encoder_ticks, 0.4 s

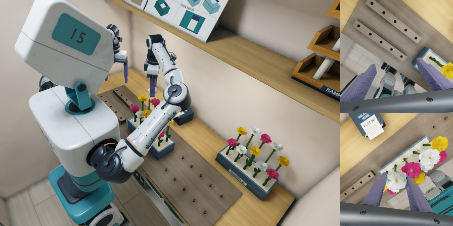R joints 118 1 -90 68 116 -101 117, 444 39 318, 0 0 -100, -74 -67 0, 46. L joints 136 58 -109 112 -60 100 -85, 374 271 293, 0 0 -100, 67 -74 0, 100. Torso joints 398. Base. Camera -105 -582 945, 55 49 -68, 72 -69 9
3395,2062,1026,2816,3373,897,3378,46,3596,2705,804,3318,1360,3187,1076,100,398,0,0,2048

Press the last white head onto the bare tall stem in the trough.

3386,2058,1024,2834,3369,910,3396,36,3596,2705,804,3318,1359,3188,1075,100,398,0,0,2048
